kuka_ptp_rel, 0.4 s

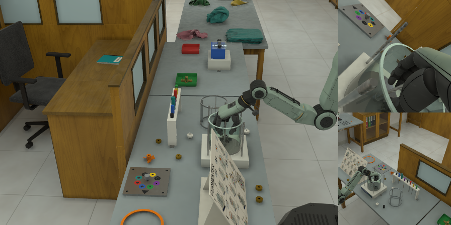R joints -8 5 117 -10 -84 2, 592 48 138, 4 -12 -99, 100 3 4, 27, tips 20 33 148, 31 79 150, 8 79 150, -14 48 80. Torso joints 679. Base. Camera 627 1683 1151, 12 -86 -49, -99 -13 -3

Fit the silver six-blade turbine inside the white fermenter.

PTP_REL {A1 0.41, A2 5.49, A3 6.34, A4 0.50, A5 -11.72, A6 -2.04}
GRIP(27.1)
